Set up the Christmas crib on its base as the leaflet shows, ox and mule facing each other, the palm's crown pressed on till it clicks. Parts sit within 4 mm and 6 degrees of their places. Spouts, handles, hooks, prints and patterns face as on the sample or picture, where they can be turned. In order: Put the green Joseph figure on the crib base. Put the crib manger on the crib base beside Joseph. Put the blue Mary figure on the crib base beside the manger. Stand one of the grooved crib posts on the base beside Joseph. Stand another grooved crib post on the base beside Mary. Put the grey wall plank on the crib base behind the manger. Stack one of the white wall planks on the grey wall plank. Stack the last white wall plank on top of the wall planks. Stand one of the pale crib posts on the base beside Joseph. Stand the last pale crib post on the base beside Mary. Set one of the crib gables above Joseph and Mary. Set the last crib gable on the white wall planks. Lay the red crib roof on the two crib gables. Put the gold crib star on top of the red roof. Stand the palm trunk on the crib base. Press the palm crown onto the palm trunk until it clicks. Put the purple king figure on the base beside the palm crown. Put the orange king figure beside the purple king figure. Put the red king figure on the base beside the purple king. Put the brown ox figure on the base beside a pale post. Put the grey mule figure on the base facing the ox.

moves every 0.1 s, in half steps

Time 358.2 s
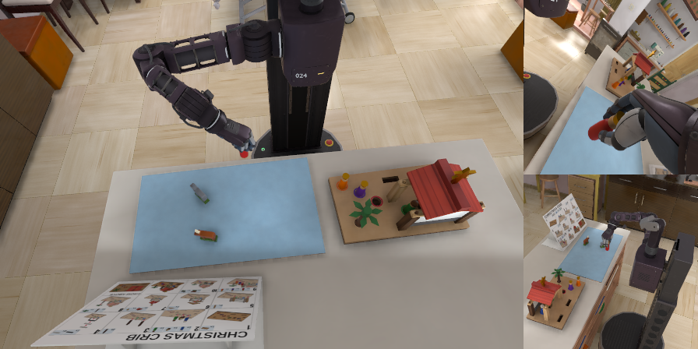C562 R478670368500600500599500484016t513525604i520553605m505554605r492534550l482534545e413638420

R575430475502516499500
R593454466502522499500t501519494r500501498l500501499
R604478463500526500500e539462417
R606490463500526500500e544460418
R605496464500526500500e554464418
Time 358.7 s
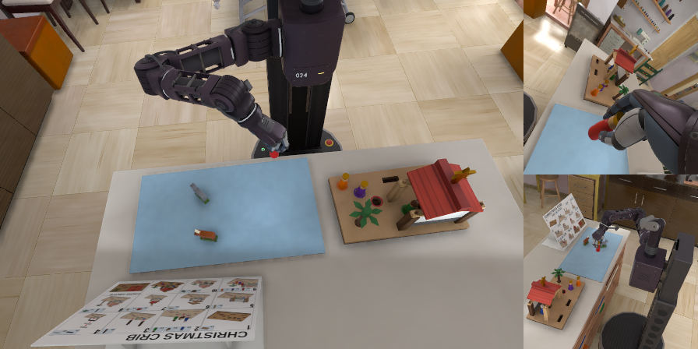C562 R502661360499600501594501465016t512525604i520553605m505554605r492534548l482535543e422631400

R608502465499526498500
R609502463499528498500t502519493r500501499l500500499
R608502462499528498500
R608502462499526498500
R608500462497526500500
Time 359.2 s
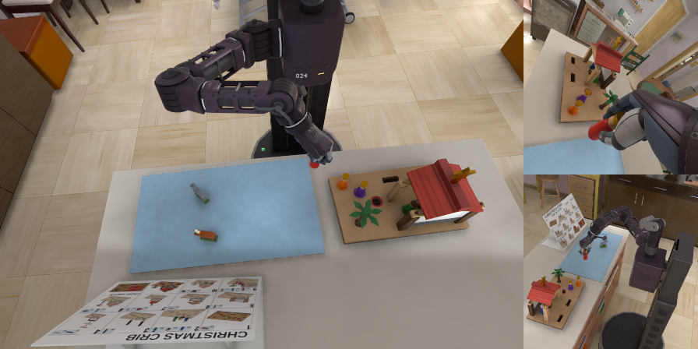C562 R527661351500600501584500446016t512525604i520553605m505554605r492535547l481535542e443625379

R606500463498526501500e602476441
R606502463500528500500e606474450
R605506464499528498500
R606510463497526500500
R600526465497524500500
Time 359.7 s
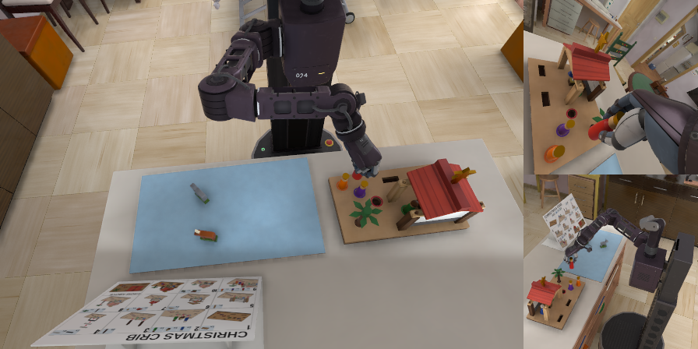C562 R557662341500600500568500426016t512525604i520553605m505554605r492535547l481535542e471620366

R590548468500522500500
R566574477500518500500
R537596488e542546489
R520606497
R522598502
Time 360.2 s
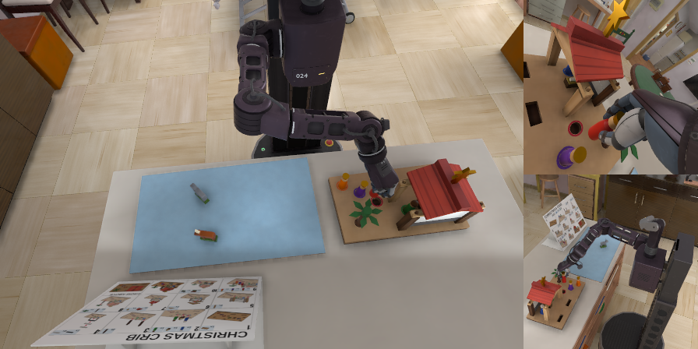C562 R570684337500600501560501420016t512525604i520553605m505554605r492535547l481535542e488629363

R531580503
R535558505
R527534504
hold
hold
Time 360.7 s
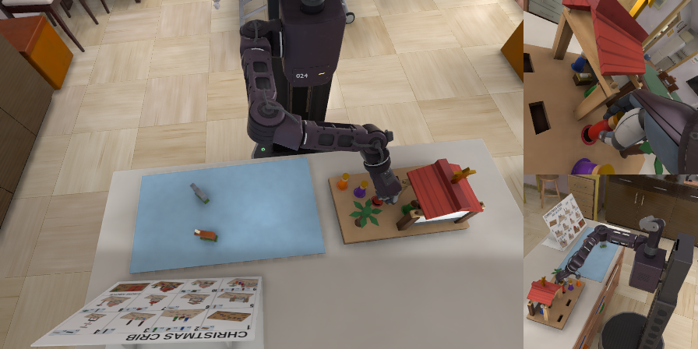C562 R576694338500600500560500420016t512525604i520553605m505554605r492535547l481535542e495638362

hold
R500500503
hold
R500504503499502498500
R501506504497502497500
R501508504497500497500
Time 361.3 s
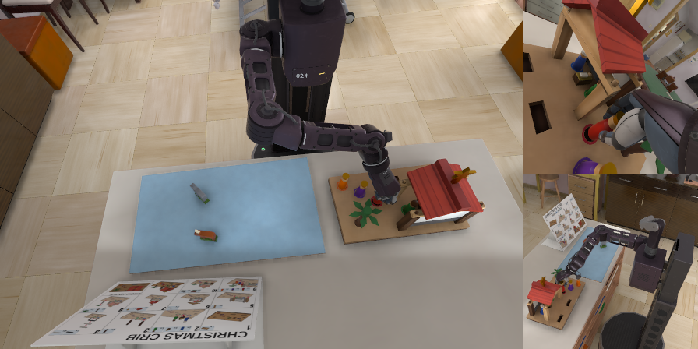C562 R576695338501600500559499419016t512525604i520553605m505554605r492535547l481535542e495639362

R501508504
R501508504499500498500
R501510504
R501512502
R501512502
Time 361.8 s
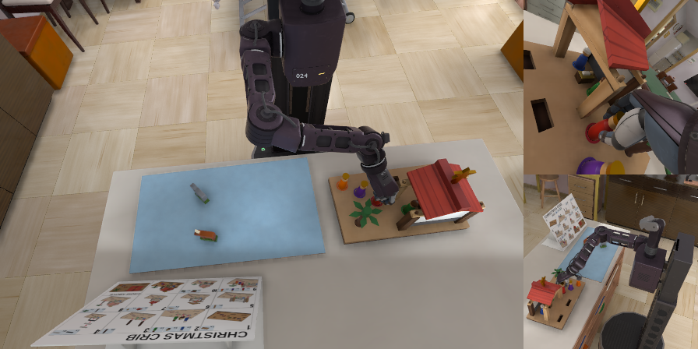C562 R576698339502600499559498420016t512525604i520553605m505554605r492535547l481535542e494641362

R501510502
R501508502
R501506502
R501508502e503498500
R501508502
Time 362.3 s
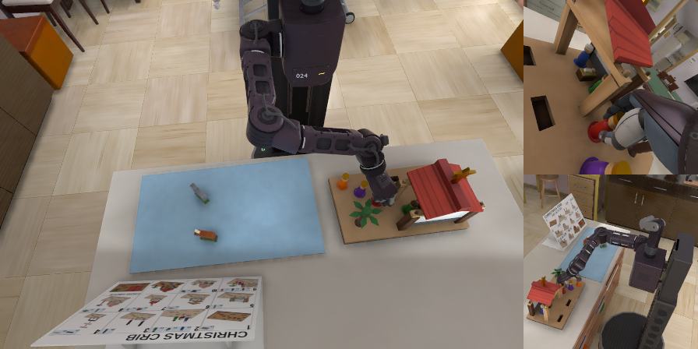C562 R576700339502600499559498420016t512525604i520553605m505554605r492535547l481535542e495642362

R501506502
R500506503
hold
R501500502
hold
hold
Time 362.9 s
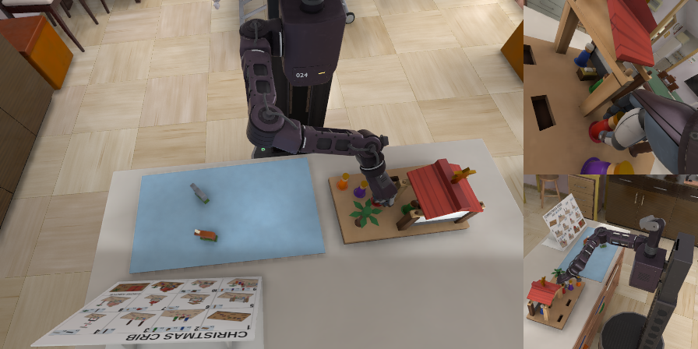C562 R576701339502600499559497420016t512525604i520553605m505554605r492535547l481535542e495642362

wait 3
Rt501517494r500501500
Rt501508498i499495498m500495498
Rt500499500i500501500m500501500r500499500
Rt500498500i500503500m500503500r500499500
Rt500496500i500504500m500505500
Rt500492500i500508500m500508500r500500501l500499502
Rr500499505l501499504
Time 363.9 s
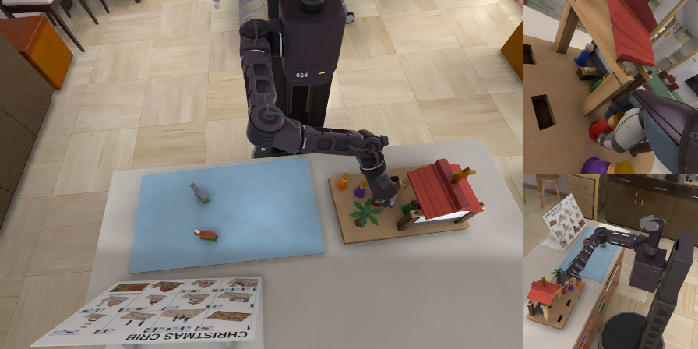C562 R576701339502600499559498420026t512520604i520558605m505559605r492535547l481535543e495643362

Rt501496500r500499504
Ri500501500l501499505
R498482501r500501503
R498456501r500500503l500499503
R484430500
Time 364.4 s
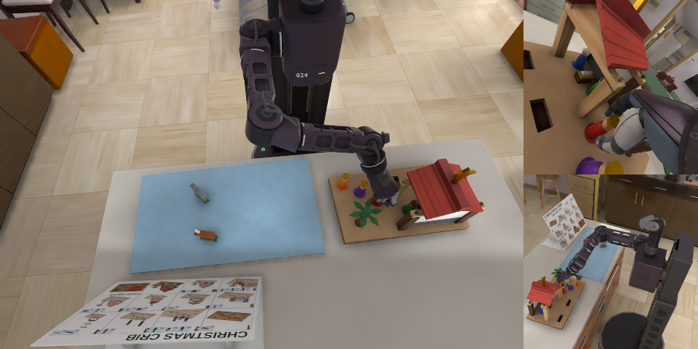C562 R576697338502600499559498420034t513516604i520562605m505563605r492534553l482533549e494640362

R465414498r500500502l500500501
R459402497e454436504
R473392499r500500502e468430508
R488386502e483432511
R497384503e493436513
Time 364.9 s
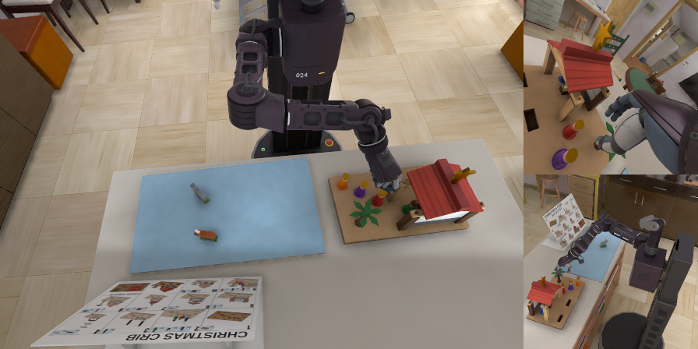C562 R569669338502600498559497420034t513516604i520562605m505563605r492534556l482533550e486625363

R498384501e500436516
R500386500e502434519
R490388500500502500500e497426525
R475390497498504501500e489416534
R450404492498510504500e471422541
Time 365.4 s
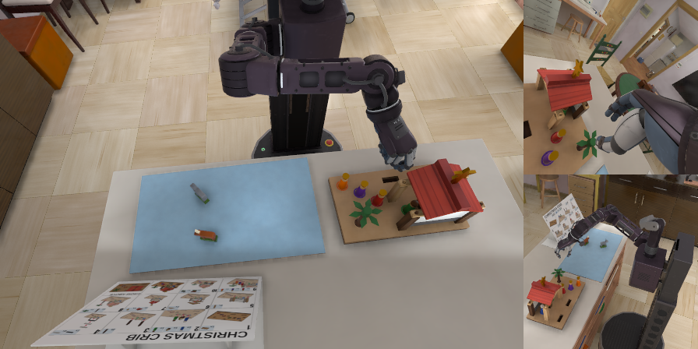C562 R565640337502600498558497418034t513516604i520562605m505563605r492534556l482533550e485606369

R426424485498514504500e457432542
R407450483498518504500e440452538
R395474482498520507500e433464538
R391490480498522507500e432480534
R391496480498522507500e434490530
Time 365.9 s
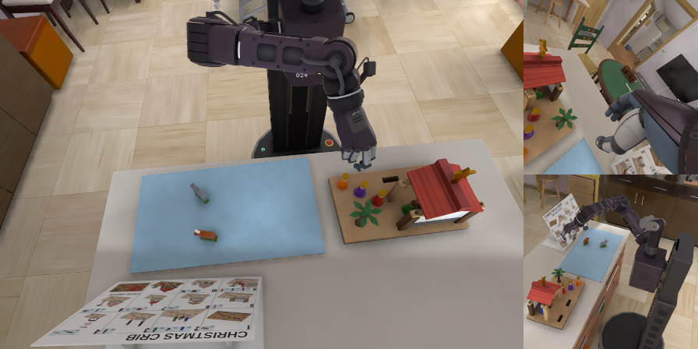C562 R539631331497600496543498410034t513516604i520562605m505563605r492534556l482533550e469594379

R390500478499522508500e438488535
R391500480498520510500e442490534
R392500481498520510500e444502530
R391500480499522508500e448500531
R390500478499522508500e455496534
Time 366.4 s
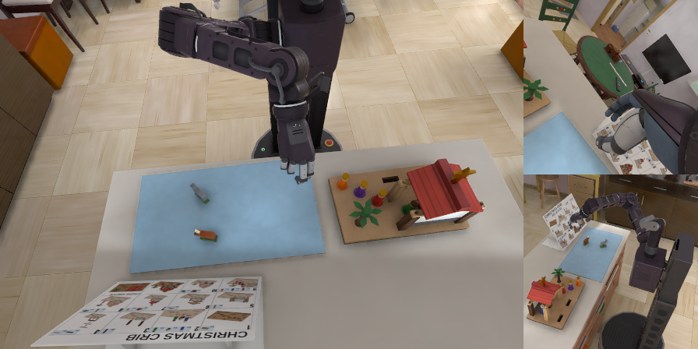C562 R513631326490599496527499404034t513516604i520562605m505563605r492534556l482533550e454593387

R390498478499522508500e457502529
R390498478499522508500e458512524
R390500478499522508500e462516520
R393500478499520508500e465516518
R393498478499522508500e469518515
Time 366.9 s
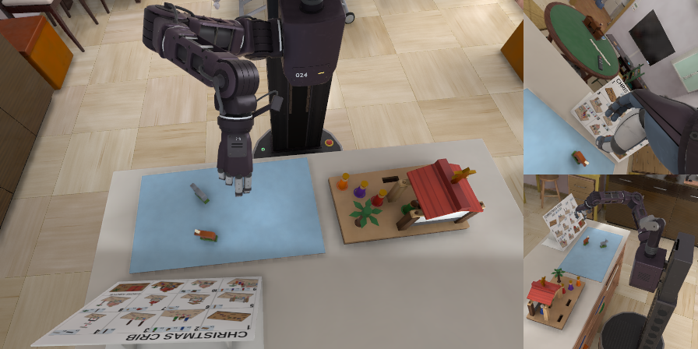C562 R480631318483598498506500400034t513516604i520562605m505563605r492534556l482533550e443596393

R391502480501522507500e473518511
R391510480501522507500e476518509
R397526480501520507500
R408548482501518507500
R429574485501514507500
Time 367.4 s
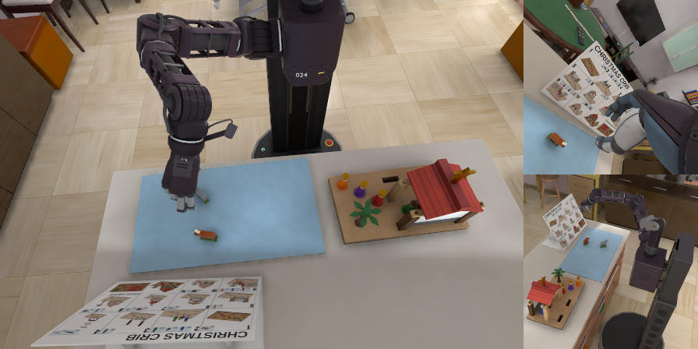C562 R454638313477597503488500401034t513516604i520562605m505563605r492534556l482533550e437602395

R451594490501510504500
R476606496
R493610501498502501500
R501614502e480562491
R503612500e483570485
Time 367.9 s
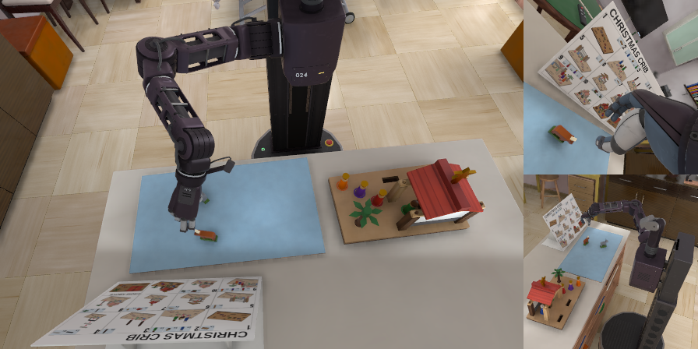C562 R449664312476597504485500401034t513516604i520562605m505563605r492534556l482533550e431615393

R501608502
R503602503
R503586503e497546490
R503568503e498540491
R501542502
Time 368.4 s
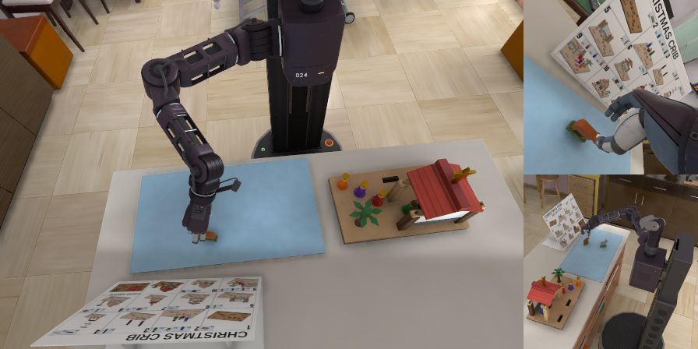C562 R449690312476597504485500401034t513516604i520562605m505563605r492534556l482533550e430628390

R501516502
hold
hold
R501498502
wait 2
R500498503
hold
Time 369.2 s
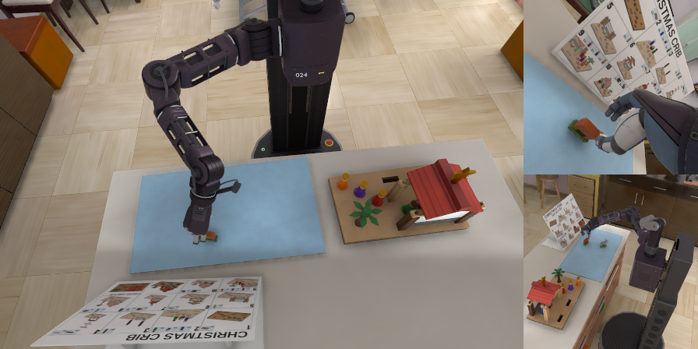C562 R449691312476597504485500401034t513516604i520562605m505563605r492534556l482533550e429629390

hold
R501500502i500499500m500499500
R504514502t500502500
R504530502t500509499i500495499m500495499r500500498l500500499
R504540502t500502500i500498500m500498500r500500499l501500500
R503540500t500509498i500494499m500495498r500500498l500500499
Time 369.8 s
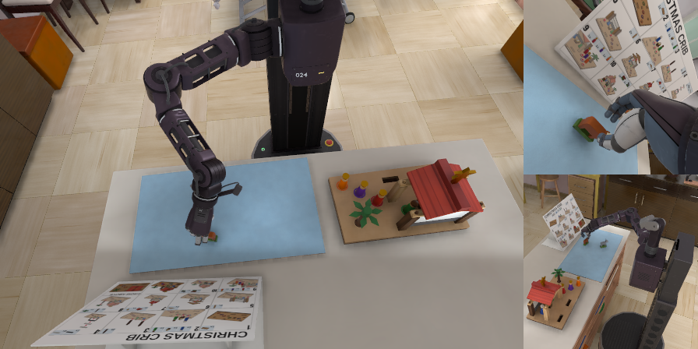C562 R449695312476597504485500401027t513520604i520560605m505560605r492534555l482533549e430631389

R504534502t500502500i500499500m500499500r500500501l500500501
R504526502t501510498i500495499m500495499r500500499l500500499
Rt500496501i500502500m500501501r500500501l500500501
R501504502i500502501
hold
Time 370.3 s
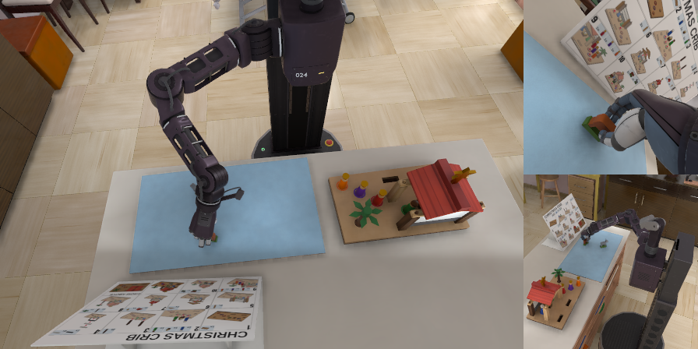C562 R449702312476597504485500401022t513523604i520558605m505558605r492534555l482533550e431634388

hold
Rt500504500i500495500m500496500
Ri500494499
Ri500494499m500495500
Rt500503500i500495500m500496500
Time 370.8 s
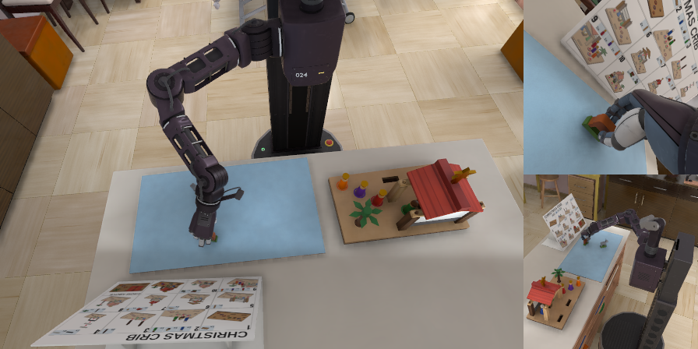C562 R449702312476597504485500401018t513524604i520554605m505555605r492534555l482533550e431634388

Rt500503500m500496500
Ri500496500m500495500
Rt500498500i500501500m500495500
Rt500504499i500497499m500499499
Rt501513496i499494498m500497497r500500498l500500498
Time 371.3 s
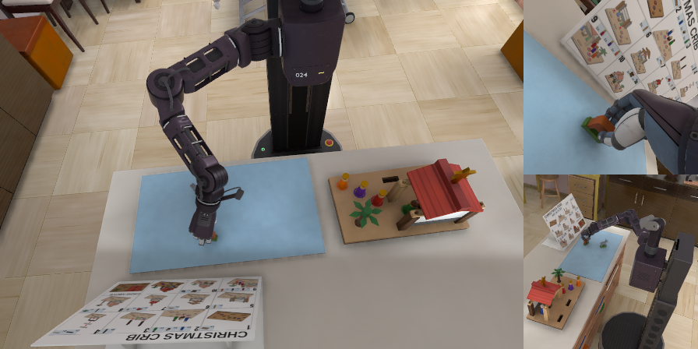C562 R449702312476597504485500401014t513524604i520551605m505550606r492534555l482533550e431634388

Rt502522493i498490497m500494496l501500498
R501494502i498490496m500492496r500500497
R503474500i498489496m500491496l501501498
R503448500r500500498
R504420505501498502500r500500498l500500498
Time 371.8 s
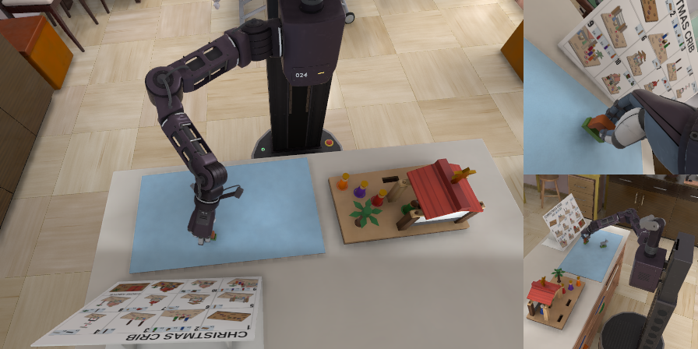C562 R449699312476597504485500401011t513527604i520550605m506551604r492534552l483533547e430632389

R505402509501496502500r500500498l500500498e491458520
R513396523500492500500e487458526
R524404537500486500500t502519493r499500498l500500498e480466536
R534424555500476500500
R540446568500470500500r500500498l500500498
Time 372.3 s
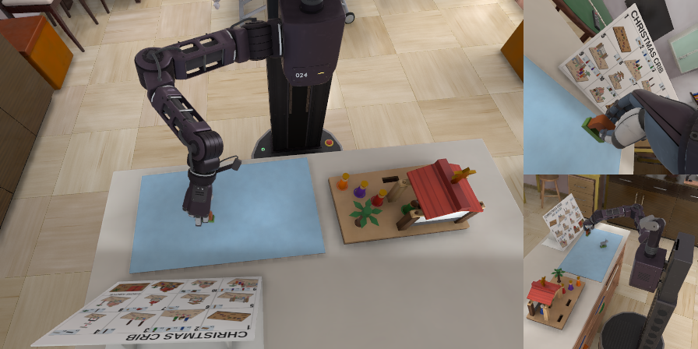C562 R453673319475597501496500400011t513527604i520550605m506551604r492534549l482533545e425623397

R537470568501472502500
R532486556501476502500
R521496532r500501499l500501499
R510500512500494500500
hold
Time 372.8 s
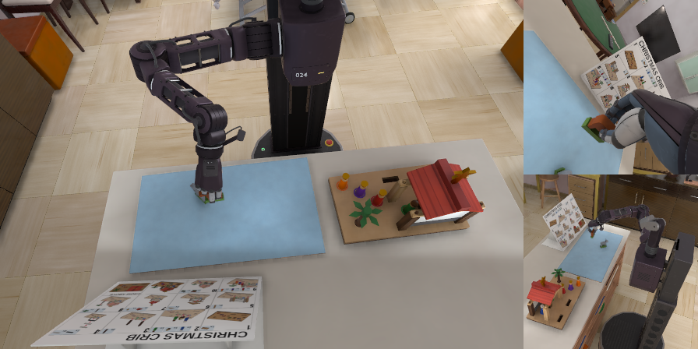C562 R459669330475597497512500401011t513527604i520550605m506551604r492534548l482534543e421624404

R501500502
Rt503519493m499491497r499501499l500501500
B499503500
B499509500
B498517500
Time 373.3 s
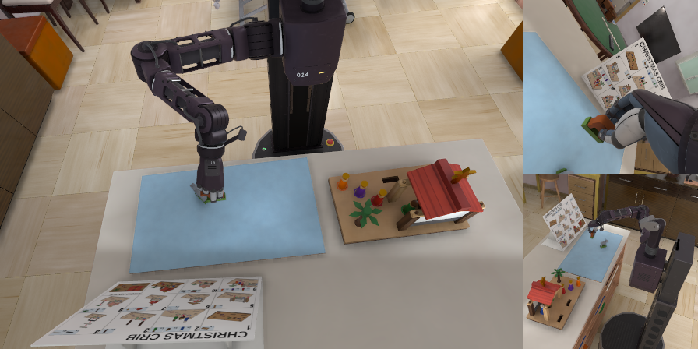C562 R460669331475597497513500401011t513527604i520550605m505550605r491535547l482535543e422625405

B497524500
B495530500
B494536500
B494542500
B493548500
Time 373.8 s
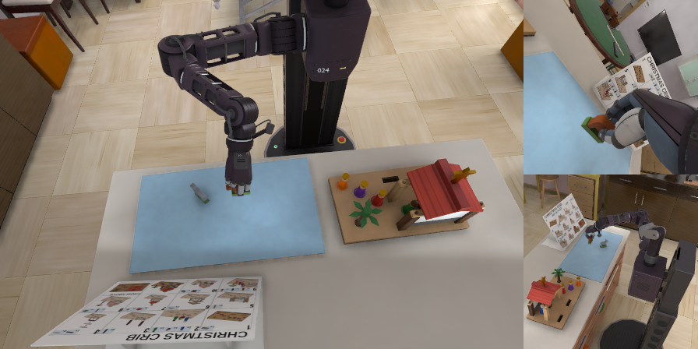C562 R479669335475597497513500401011t513527604i520550605m505550605r491535547l481535543e439625408

B492553500
B491557500
B491561500
B491565500
B490568500
